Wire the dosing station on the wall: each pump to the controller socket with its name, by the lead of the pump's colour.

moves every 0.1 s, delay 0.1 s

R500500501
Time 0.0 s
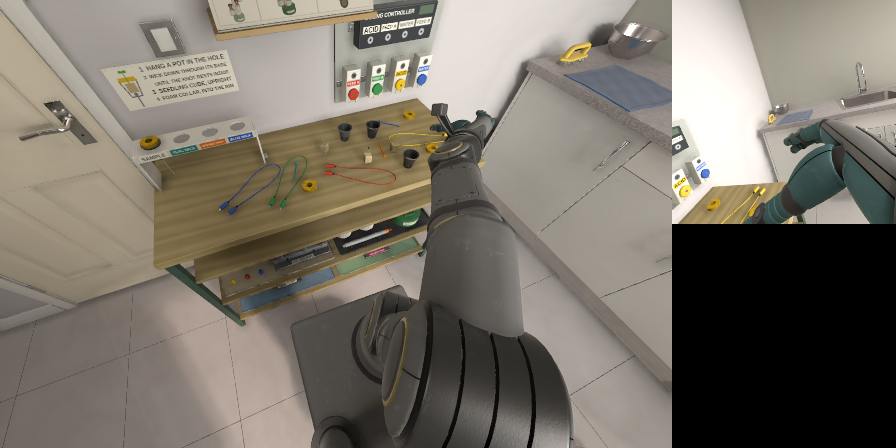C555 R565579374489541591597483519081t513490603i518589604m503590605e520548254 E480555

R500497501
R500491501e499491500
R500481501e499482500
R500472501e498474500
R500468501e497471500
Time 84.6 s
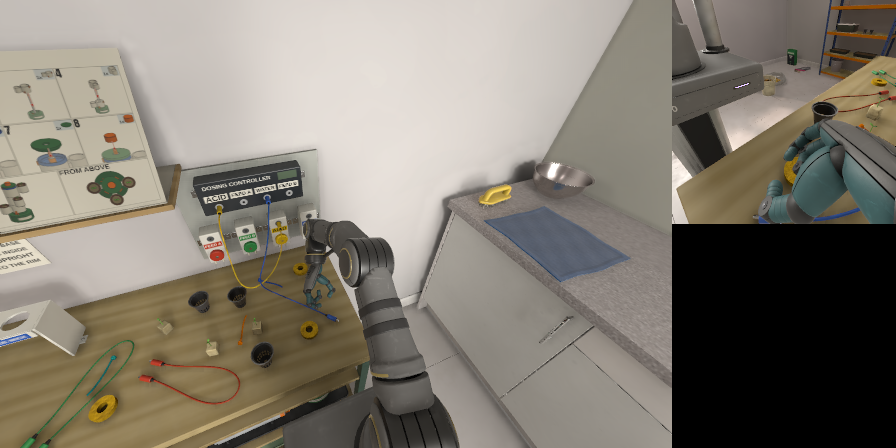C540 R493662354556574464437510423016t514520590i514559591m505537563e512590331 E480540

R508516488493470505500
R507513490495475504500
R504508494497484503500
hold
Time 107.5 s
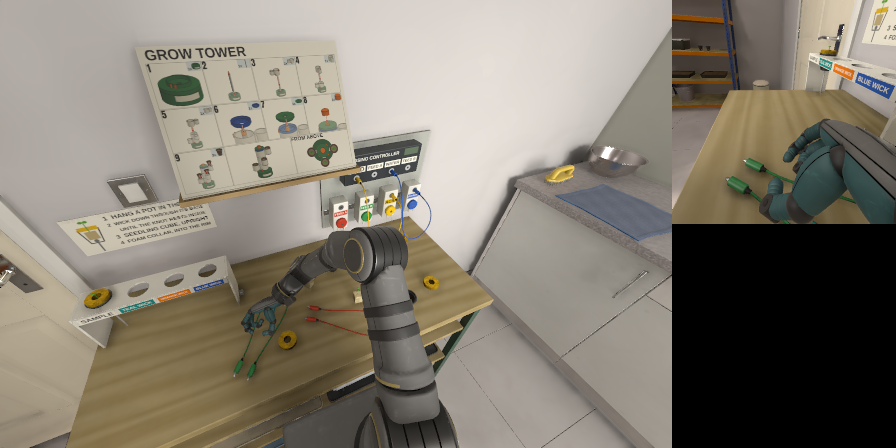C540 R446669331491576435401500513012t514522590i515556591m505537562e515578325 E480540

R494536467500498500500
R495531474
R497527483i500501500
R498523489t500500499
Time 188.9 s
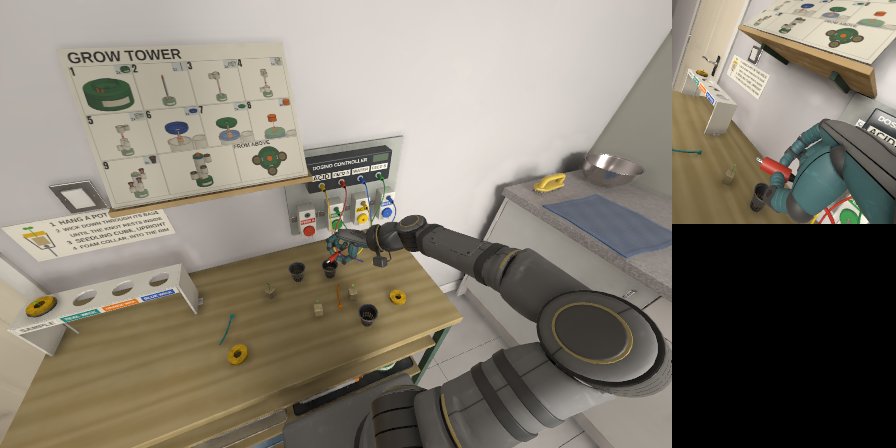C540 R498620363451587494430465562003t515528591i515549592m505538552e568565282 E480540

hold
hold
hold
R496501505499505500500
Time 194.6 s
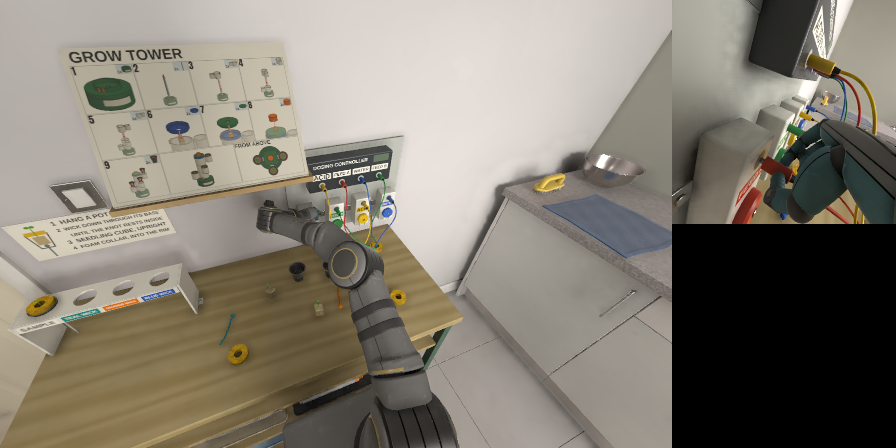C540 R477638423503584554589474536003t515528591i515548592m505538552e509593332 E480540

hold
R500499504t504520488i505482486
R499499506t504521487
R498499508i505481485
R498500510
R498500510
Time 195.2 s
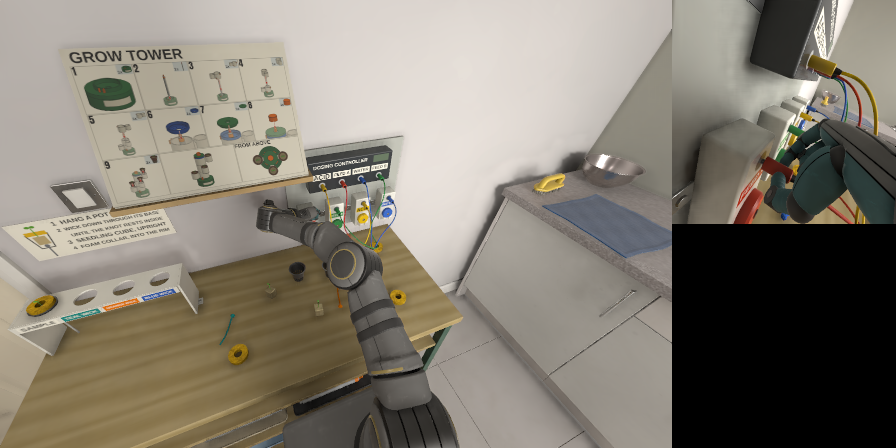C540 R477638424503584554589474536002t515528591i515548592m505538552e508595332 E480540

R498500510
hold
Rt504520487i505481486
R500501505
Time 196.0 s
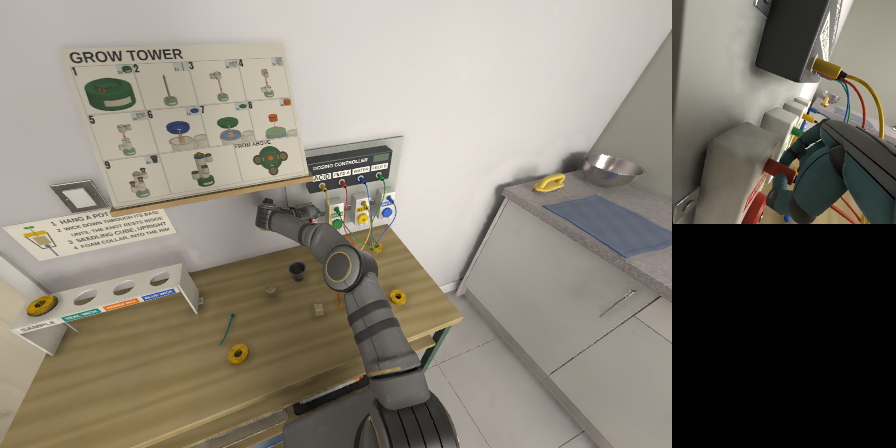C540 R476638424503584554589474536002t513528590i515549592m505538552e507595332 E480540

hold
Rt503519489i504482488
hold
Rt503520487i504481486
hold
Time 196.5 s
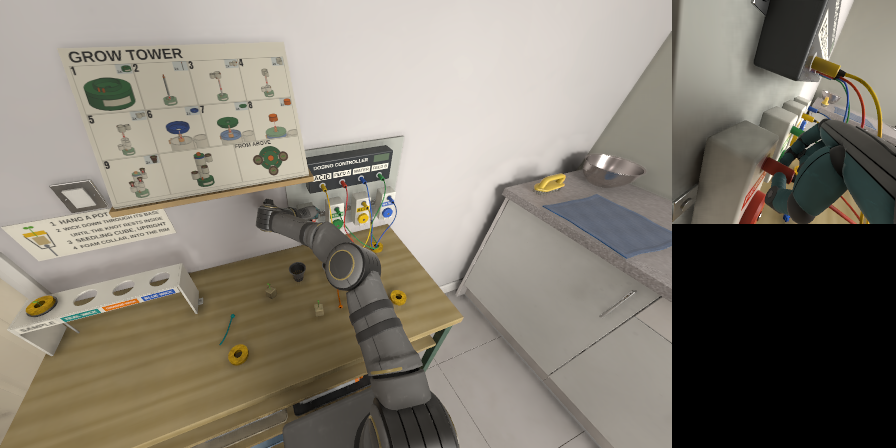C540 R477638424503584554589474536002t514528590i516548592m505538552e508595332 E480540

Rt502516491i503485490
R501500500t501506497i501494497
R501500501t500499500i499500500
Rt500498500i500501500
Rt500498500i500502500
Rt500498500i500503500
R500499500t500495501i499507500m500500502
R501493496t500490501i499510499m500499505
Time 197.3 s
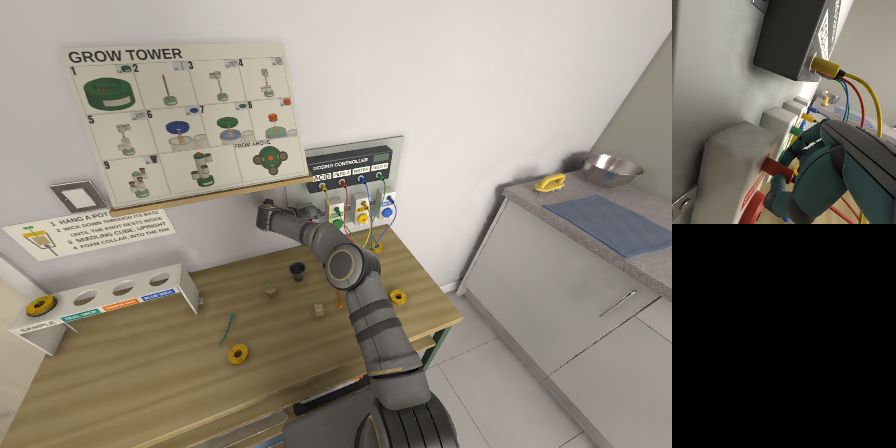C540 R477638424503584554589474536007t514525590i515551592m505538552e508595332 E480540

R501487491t500494500i499507499
R503483484t500499500m500500505
R504482479m500500505
R505484478m500500505
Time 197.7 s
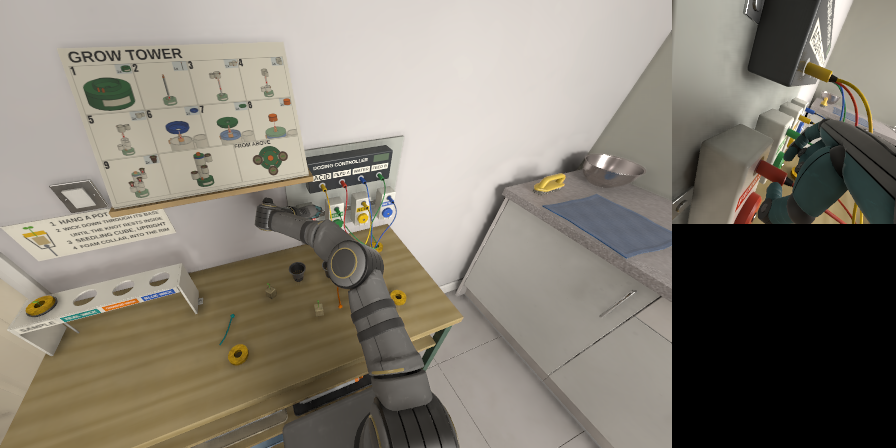C540 R477635421503584554589474536017t513519591i514559591m505537558e511590331 E480540

R505487479
R504492485
hold
hold
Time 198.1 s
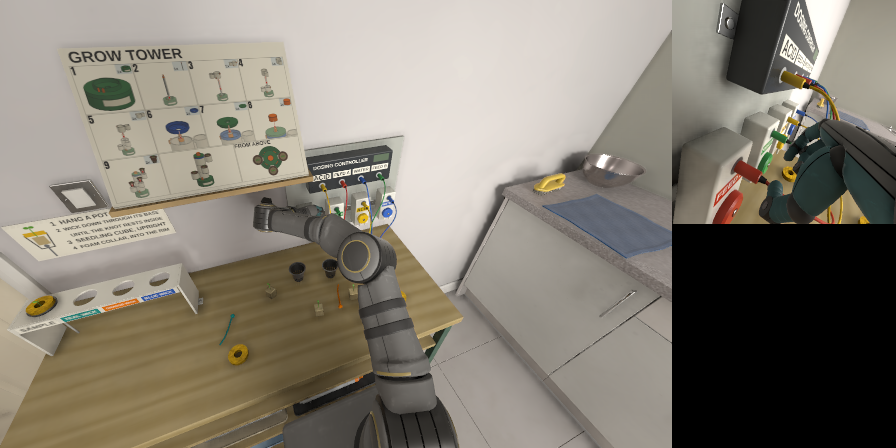C540 R478631415503584554589474536016t513520591i514559591m505537562e514584329 E480540

hold
R501499500
hold
R501499499t500497499i499503500
R503496491t500491500i499508500e508495499
R506493481t499487503i499512503
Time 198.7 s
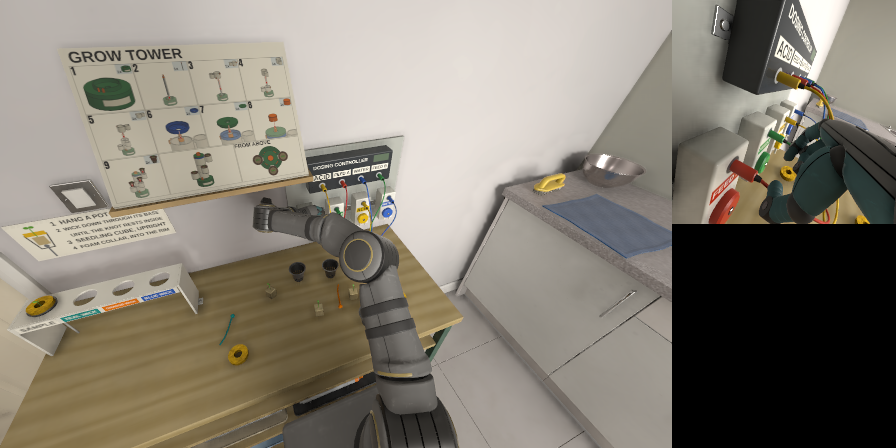C540 R478631414503584554589474536018t513518590i514561591m505537562e515584329 E480540

R511489468t499490503
R514486459
R518485454
R520486454
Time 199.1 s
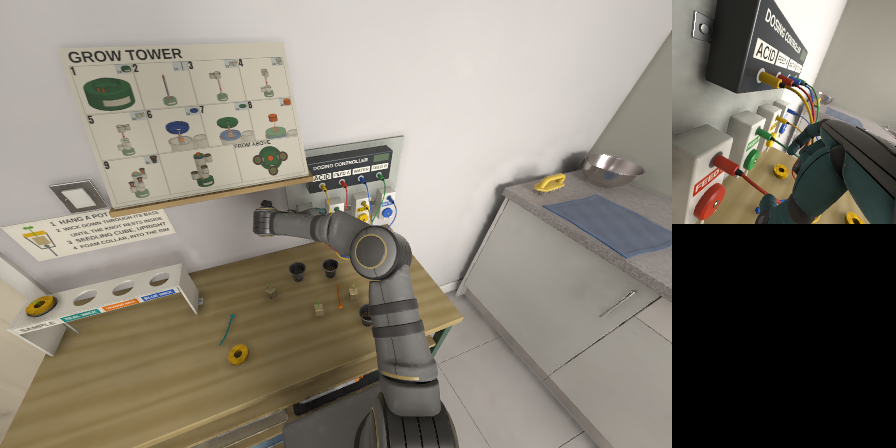C540 R481627405502584554589474536034t513507593i513572594m505537562e522575325 E480540

R518488460
R515490469
R510494480
hold
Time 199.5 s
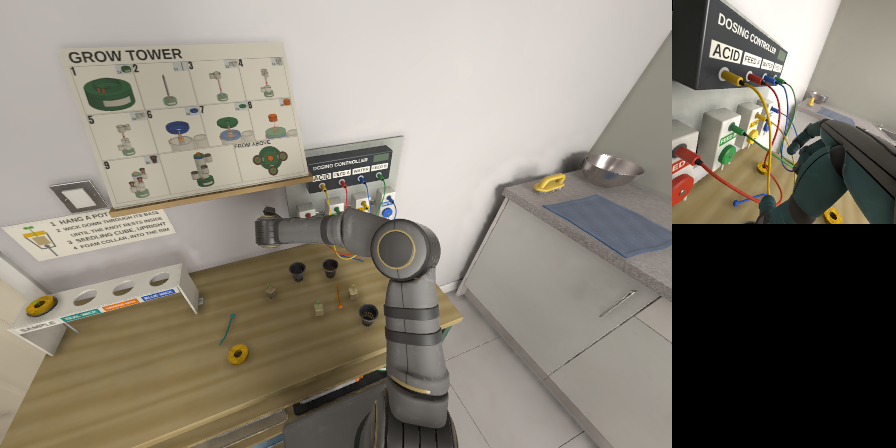C540 R486624393502584554589474536035t513507593i513572594m505537562e528567318 E480540

hold
hold
hold
hold
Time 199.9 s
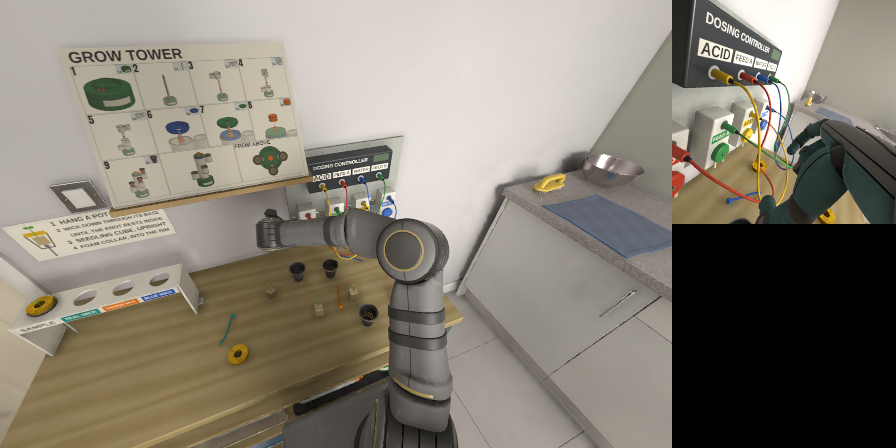C540 R487623391503584554589474536035t513507594i513572594m505537562e528567317 E480540

hold
hold
hold
hold
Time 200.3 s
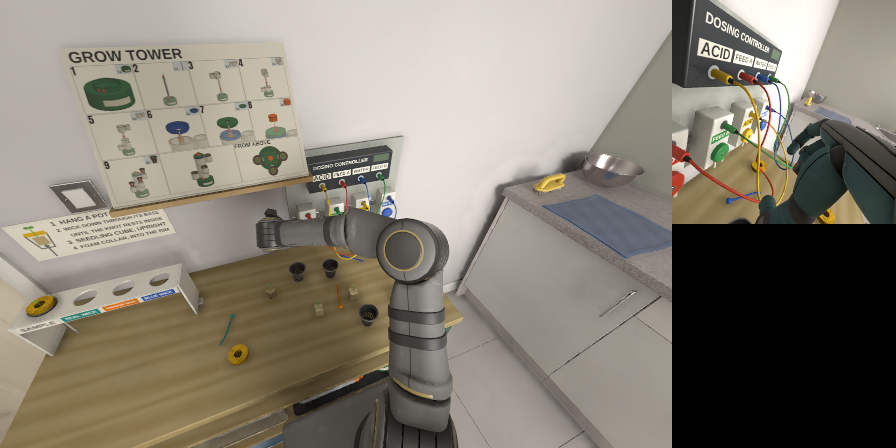C540 R487623391503584554589474536035t513507593i513572594m505537562e528567317 E480540

hold
hold
hold
hold
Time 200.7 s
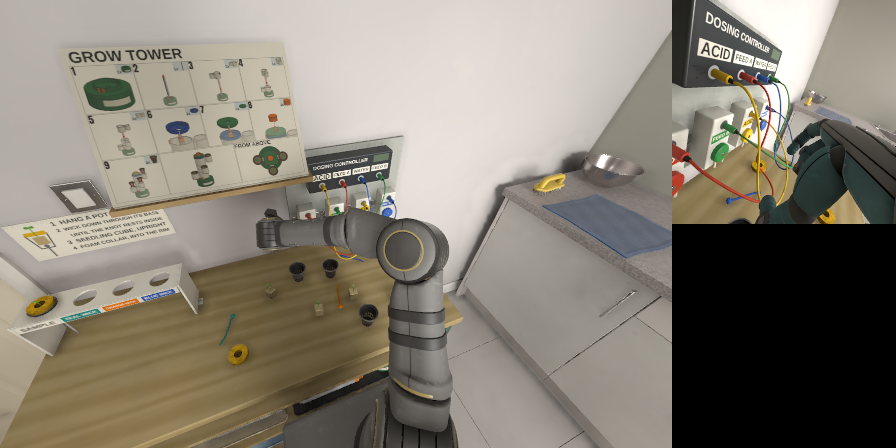C540 R487623391503584554589474536035t513507593i513572594m505537562e528567317 E480540

done
